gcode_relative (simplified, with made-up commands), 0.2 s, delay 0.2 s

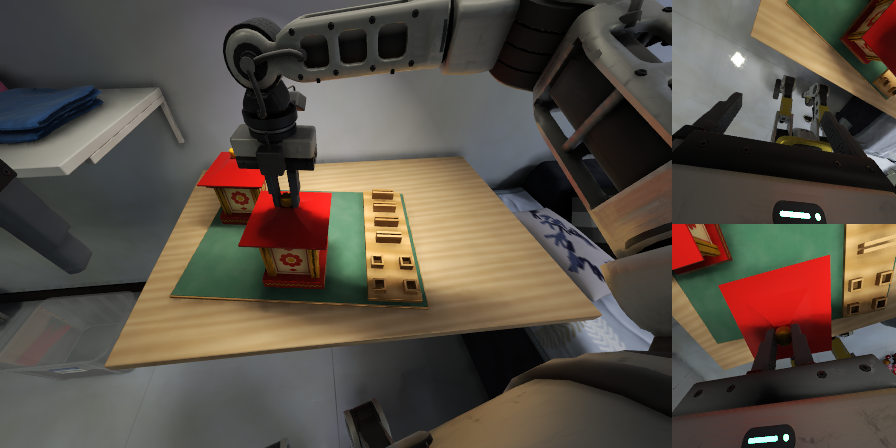R 452 -53 965, 0 0 -100, -38 -93 0, 21. L 287 186 1089, 0 0 -100, 0 -100 0, 110. Base. Head -19 46. Camera 116 -27 1236, 66 -23 -72, -33 -94 0

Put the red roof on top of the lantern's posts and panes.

T1 G91 G1 X-0.2 Y0.1 Z-2.4 A0.0 B0.0 C0.0 S0.2
